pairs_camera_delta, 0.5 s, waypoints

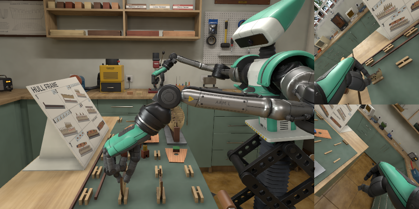R 5 -115 1418, 0 98 20, -98 4 -21, 4, tips 15 33 124, 16 61 125, 6 44 74, -10 40 66, -21 39 60. L -80 170 499, -1 98 19, 100 0 4, 0, tips 15 -38 124, 16 -53 125, 7 -44 72, -10 -40 64, -21 -39 58. Base. Camera 335, 1 -98 -19

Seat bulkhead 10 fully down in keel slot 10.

R: position x=+0 y=+0 z=+0 grip=-1 thumb thumb_x=+0 thumb_y=+0 thumb_z=+0 index index_x=+0 index_y=+0 index_z=+0 middle middle_x=+0 middle_y=+0 middle_z=+0 ring ring_x=+0 ring_y=+0 ring_z=-1 little little_x=+0 little_y=+0 little_z=+0 | L: position x=+14 y=-50 z=+65 rotation rx=+0.0 ry=+8.6 rz=+1.9 thumb thumb_x=+1 thumb_y=-12 thumb_z=-4 index index_x=+2 index_y=+12 index_z=-4 middle middle_x=+0 middle_y=+0 middle_z=-5 ring ring_x=+0 ring_y=+0 ring_z=-5 little little_x=+0 little_y=+0 little_z=-4 | base forward=+0 left=+0 turn_left=+0.0
